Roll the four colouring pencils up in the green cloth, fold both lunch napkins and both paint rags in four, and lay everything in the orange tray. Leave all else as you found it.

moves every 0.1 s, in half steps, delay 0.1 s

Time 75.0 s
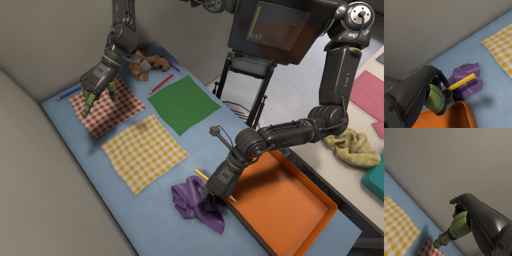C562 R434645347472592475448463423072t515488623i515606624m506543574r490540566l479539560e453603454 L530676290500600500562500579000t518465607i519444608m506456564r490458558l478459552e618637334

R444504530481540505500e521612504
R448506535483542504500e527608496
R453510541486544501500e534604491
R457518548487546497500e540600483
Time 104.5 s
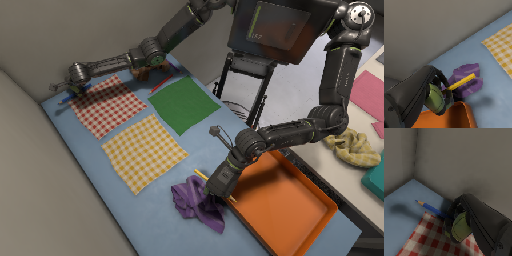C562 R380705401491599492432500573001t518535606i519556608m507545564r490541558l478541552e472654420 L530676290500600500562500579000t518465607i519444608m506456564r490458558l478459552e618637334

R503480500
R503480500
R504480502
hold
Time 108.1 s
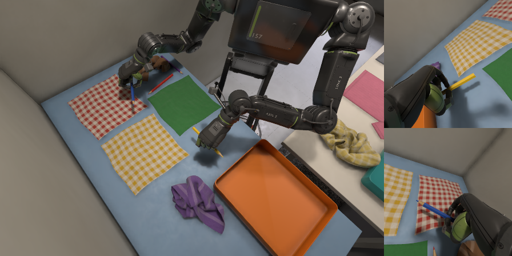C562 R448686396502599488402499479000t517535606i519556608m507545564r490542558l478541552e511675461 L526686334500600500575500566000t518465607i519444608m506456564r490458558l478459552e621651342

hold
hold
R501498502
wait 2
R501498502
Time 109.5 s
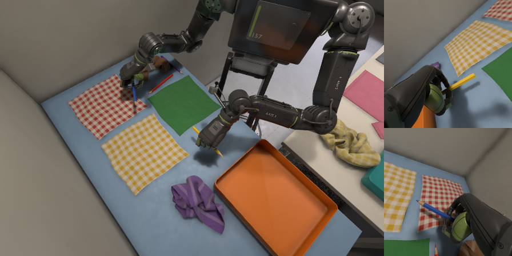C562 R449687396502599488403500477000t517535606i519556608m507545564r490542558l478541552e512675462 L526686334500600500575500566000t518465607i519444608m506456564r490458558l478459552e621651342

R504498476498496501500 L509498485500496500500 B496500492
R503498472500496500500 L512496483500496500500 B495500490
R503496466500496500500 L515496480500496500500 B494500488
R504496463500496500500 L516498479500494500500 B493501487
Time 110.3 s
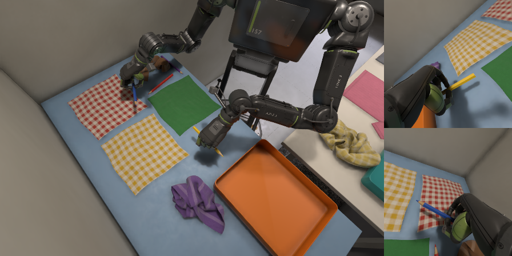C562 R449686396502599488403500477000t517535606i519556608m507545564r490542558l478541552e510676462 L527686334500600500576500565000t518465607i519444608m506456564r490458558l478459552e621651343

R505498447500492500500 L520498468498492501500 B491501481
R507496445500492500500 L523498468500492500500e517490489 B490501480
R507494442500492500500 L525496464500492500500 B489500479
R506496441498492501500 L525498461500492500500 B489500479
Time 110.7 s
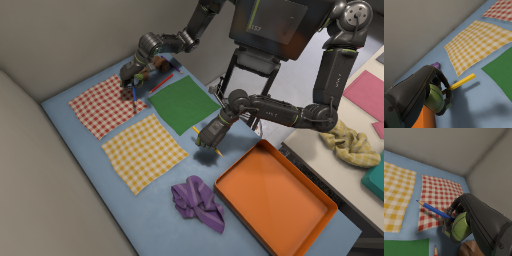C562 R449687396502599488403499477000t517535606i519556608m507545564r490542558l478541552e508676463 L526686334500600500576500566000t518465607i519444608m506456564r490458558l478459552e621650343

R505498439498490501500 L524498463500492500500 B489501478
R508498437500490500500 L525498461500490500500 B489501477
R508496434500490500500 L527498460500490500500 B488500477
R508496434500492500500 L527498460500490500500 B488500477
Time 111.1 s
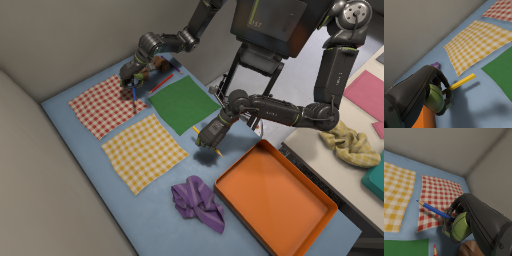C562 R449687396502599488403499477000t517535606i519556608m507545564r490542558l478541552e508676464 L526686334500600500576500566000t518465607i519444608m506456564r490458558l478459552e621649344

R506496435497492500500 L527498460500490500500 B488501476
R505496434497490500500 L527498460498492501500 B488501476
R507496432498490501500 L528498459498490501500 B488501476
R507496432500490500500 L527496460500490500500 B488501476
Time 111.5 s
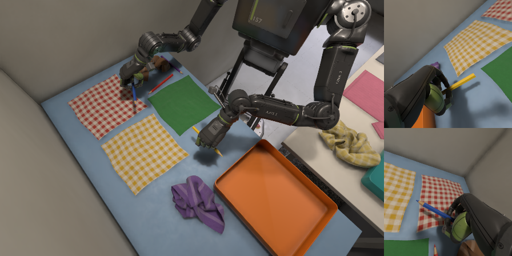C562 R449687396503599488403500477000t517535606i519556608m507545564r490542558l478541552e510674464 L526686334500600500576500565000t518465607i519444608m506456564r490458558l478459552e621648344

R507496432500490500500 L527498460500490500500 B488500476
R507496432498490501500 L525498458500490500500 B488500476
R506498438498492501500 L525498461500492500500 B489501477
R506498438500492500500 L525496461500492500500e520488489 B489501477
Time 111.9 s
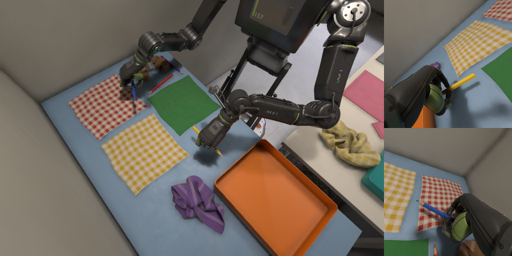C562 R449686396502599488403500477000t517535606i519556608m507545564r490542558l478541552e511672464 L526686334500600500575500566000t518465607i519444608m506456564r490458558l478459552e621647345

R508496437500492500500 L527498460500490500500 B489500478
R507496440498492501500 L522498464500492500500 B489500479
R506498444498492501500 L522498467500492500500 B489501479
R505496447500492500500 L522496467498492501500 B490501480
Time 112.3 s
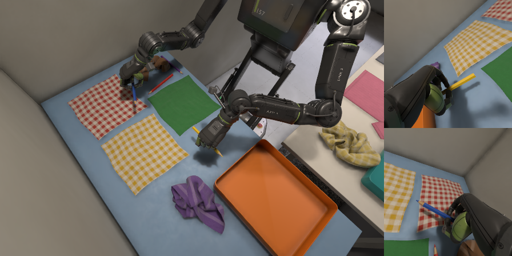C562 R449687396502599488403500478000t517535606i519556608m507545564r490542558l478541552e514669464 L526686334500600500576500565000t518465607i519444608m506456564r490458558l478459552e622645346

R505496449500492500500 L523498468498492501500 B491500481
R503496451498492501500 L519500469500492500500 B491500482
R503498453500492500500 L516498472500494500500 B491500483
R504496458500494500500 L517496476500494500500 B492500485
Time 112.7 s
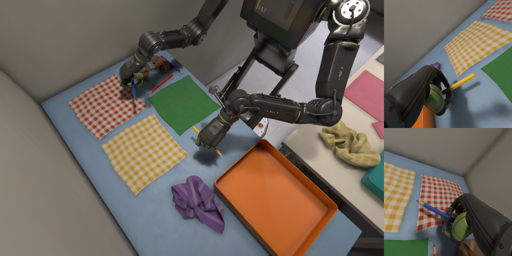C562 R449687397503599487403500477000t517535606i519556608m507545564r490542558l478541552e516665465 L526686334500600500576500565000t518465607i519444608m506456564r490458558l478459552e622645346

R504496461498496501500 L518498478500494500500 B493501486
R503498466498496501500 L514498479500496500500 B494501487
R503498469500496500500 L512498480500496500500 B494500488
R503498472500496500500 L512498483500496500500 B495500490
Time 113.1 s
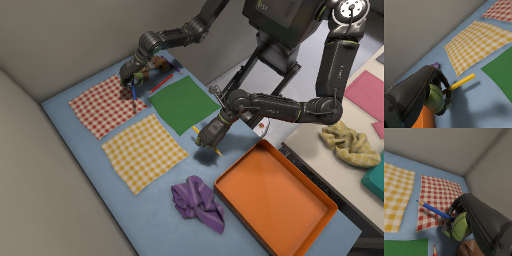C562 R449686397502599487403499478000t517535606i519556608m507545564r490542558l478541552e518662465 L526686334500600500576500565000t518465607i519444608m506456564r490458558l478459552e622644347

R501496479498496501500 L510498490500496500500 B496500492
R502496483 L508498491 B497500493
R501498486500498500500 L506498492499498498500 B497500494
R502498490 L505498493 B498500496
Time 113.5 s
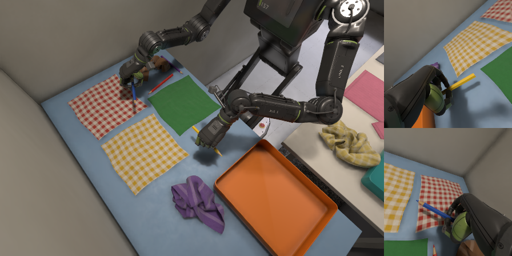C562 R449686397502599487402499478000t517535606i519556608m507545564r490542558l478541552e519660465 L526686335500600500576500565000t518465607i519444608m506456564r490458558l478459552e622644347

R503498495500498500500 L503496497 B499500498
hold
L501498502
hold
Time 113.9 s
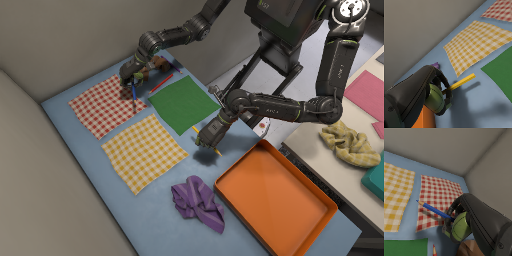C562 R449687397502599488403499477000t517535606i519556608m507545564r490542558l478541552e519659465 L526686334500600500576500565000t518465607i519444608m506456564r490458558l478459552e621643347

hold
R504498502
R515500503500496500500e496504511
R531502503500494500500e495510525
R546506506500490500500e496514539
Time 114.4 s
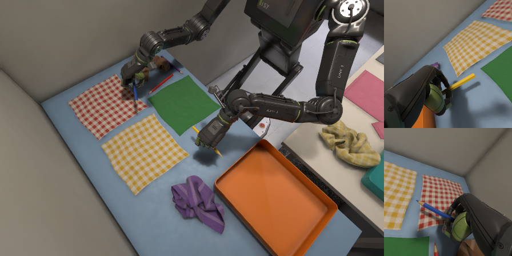C562 R451687397502599488403499476000t517535606i519556608m507545564r490542558l478541552e519660466 L526686334500600500576500565000t518465607i519444608m506456564r490458558l478459552e622643347

R559508506500486500500e495514548
R565510506500486500500e497516547
R566510505500486500500e508518535
R566508505500486500500
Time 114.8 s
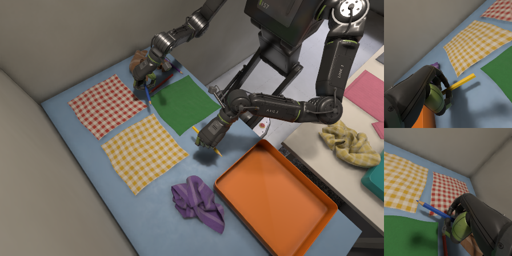C562 R464689398503599488406499467000t517535606i519556608m507545564r490542558l478541552e519663476 L526686334500600500576500565000t518465607i519444608m506456564r490458558l478459552e622643347

R565508504499484498500
R563510505502484499500
R563510505502486499500
R565510506500486500500
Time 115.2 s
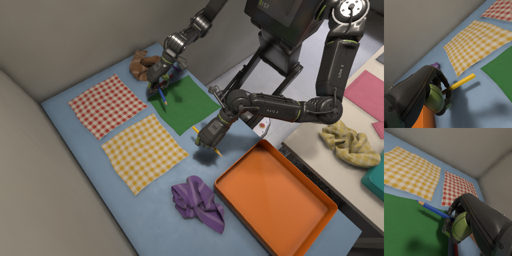C562 R478691398505599489410499456000t517535606i519556608m507545564r490542558l478541552e523668482 L526686334500600500576500565000t518465607i519444608m506456564r490458558l478459552e621643347

R565510506500486500500t499503498
R563508505500486500500
R565508504500486500500
R566510505500486500500
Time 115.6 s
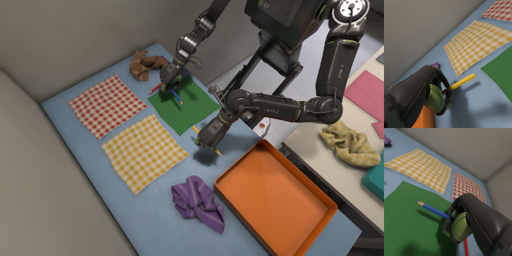C562 R492694399505599489416499446000t517535606i519556608m507545564r490542558l478541552e529672487 L526686334500600500576500565000t518465607i519444608m506456564r490458558l478459552e621643347

R563510505502484499500
R553508505500484497500
R545508504499486498500
R532508505500490500500
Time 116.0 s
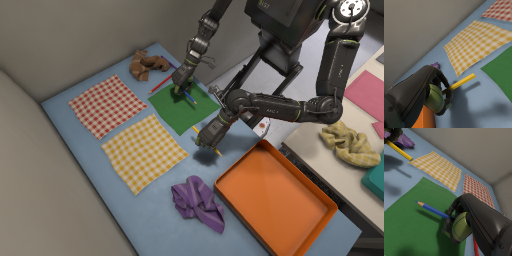C562 R505696400507599490422500437000t517535606i519556608m507545564r490542558l478541552e534675490 L526686334500600500576500565000t518465607i519444608m506456564r490458558l478459552e621643347

R521508504
R515510503
R514512501
R508514501
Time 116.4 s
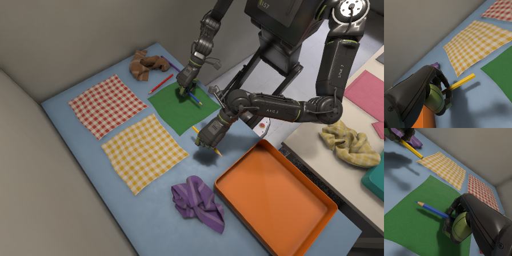C562 R510699400508599491424500435000t517535606i519556608m507545564r490542558l478541552e536676492 L526686334500600500576500565000t518465607i519444608m506456564r490458558l478459552e621643347

R507516502
R504518502
R501518502
R500518503
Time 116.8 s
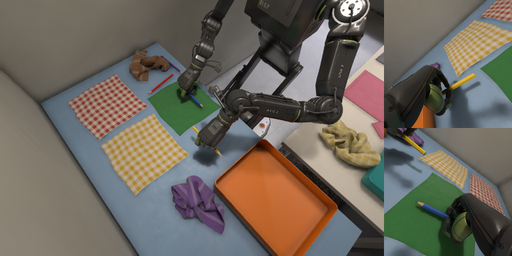C562 R511703400508599491424500435000t517535606i519556608m507545564r490542558l478541552e538677493 L526686334500600500576500565000t518465607i519444608m506456564r490458558l478459552e621643347

R500516503
R501512502
R500510500
hold
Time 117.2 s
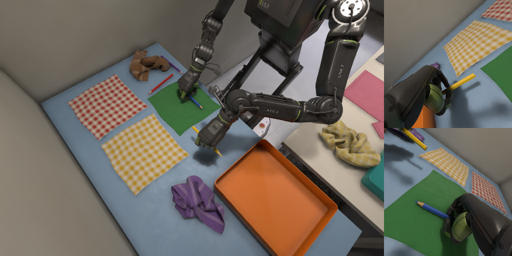C562 R511706400508599491424500435000t517535606i519556608m507545564r490542558l478541552e539677494 L526686334500600500576500565000t518465607i519444608m506456564r490458558l478459552e621643347

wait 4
R500498503
hold
hold
hold
R500496503t500502499i500498499
Rt501500500i500499500
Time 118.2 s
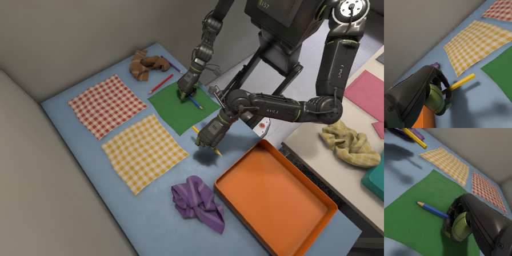C562 R511707400508599491424500435000t517535606i519556608m507545564r490542558l478541552e539677494 L526686334500600500576500565000t518465607i519444608m506456564r490458558l478459552e621643347

R500496503t500498500i500502500
R501494502t500495501i500504500
Rt500492500i499510499m500499502r500500502l500500502
R501496502t500495500i499508499m500499505r500500503
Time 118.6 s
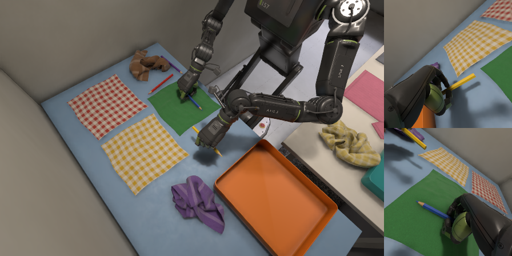C562 R511706400508599491424500435004t517533606i518558608m507545564r490542558l478541552e539677494 L526686334500600500576500565000t518465607i519444608m506456564r490458558l478459552e621643347

R501494502t500498500i499505500m500500506r500500504l501497503
R501490502m500500506r500500503l501498503
R501480502m500500505l501499503e487496497
R500474503r500500502
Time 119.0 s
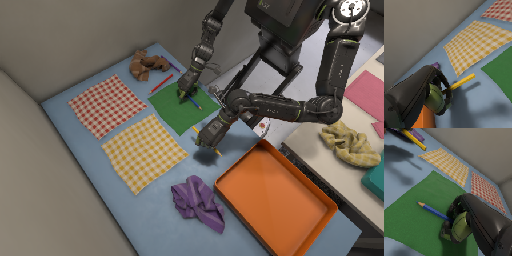C562 R511705400508599491424500435012t517528606i517566608m507544571r490542562l479539556e539677494 L526686334500600500576500565000t518465607i519444608m506456564r490458558l478459552e621643347

R500480503r500500502l500500502
Rl500500502
Rr500499501
Rr500499501l500500501
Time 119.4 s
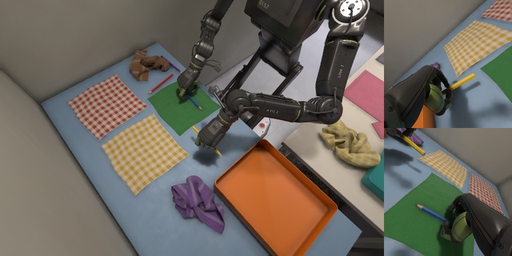C562 R511702400508599491424500435012t517528606i517566608m507544574r490542564l478539559e537676494 L526686334500600500576500565000t518465607i519444608m506456564r490458558l478459552e621643347

hold
R498498507r500499501
R493496516e508504506
R483494530500498497500e516506513
R473490546e519506520
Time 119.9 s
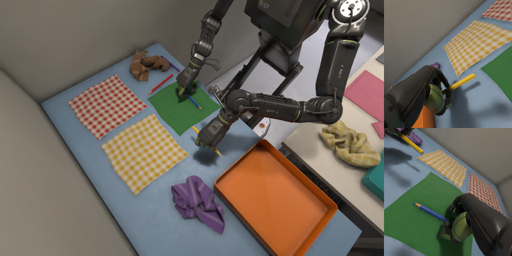C562 R509701403508599491424500435012t517528606i517566608m507544574r490540566l478539559e537677495 L526686334500600500576500565000t518465607i519444608m506456564r490458558l478459552e621643347

R463488562502498499500e521506529
R457488577503496500500e527508532
R454488589504496502500e530506537
R456488598505496503500e532504539
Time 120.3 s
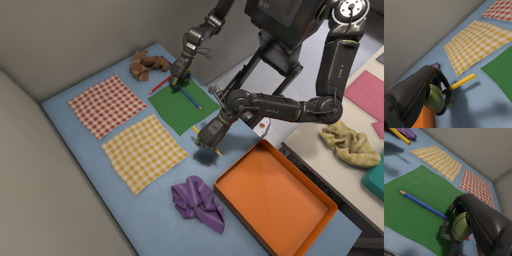C562 R501699417509599492426502433012t517528606i517566608m507544574r490540566l478539559e543678501 L526686334500600500576500565000t518465607i519444608m506456564r490458558l478459552e621643347

R460486603505496506500e532502539
R464486602506496508500e530502537
R471486594508496509500e525500534
R478488580508496509500e521498529
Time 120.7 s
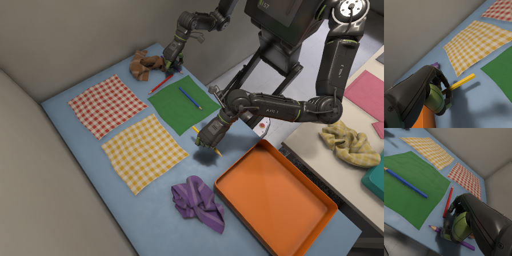C562 R492696439505600496428501430012t517528606i517566608m507544574r490540566l478539559e550679510 L526686335500600500576500565000t518465607i519444608m506456564r490458558l478459552e621643347

R484490562506498508500e516498520
R490492539504498505500e510498512
R497496515
R500496503501500502500
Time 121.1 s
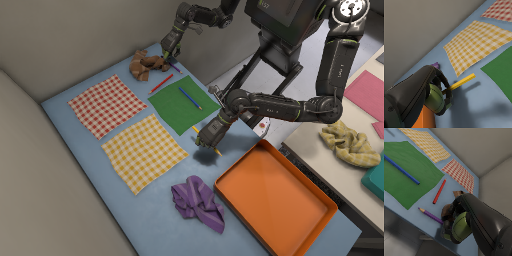C562 R489695451501600500430500429012t517528606i517566608m507544574r490540566l478539559e554678515 L526686335500600500576500565000t518465607i519444608m506456564r490458558l478459552e621643347

hold
hold
R503500500 L499500514
R503502500 L494502531
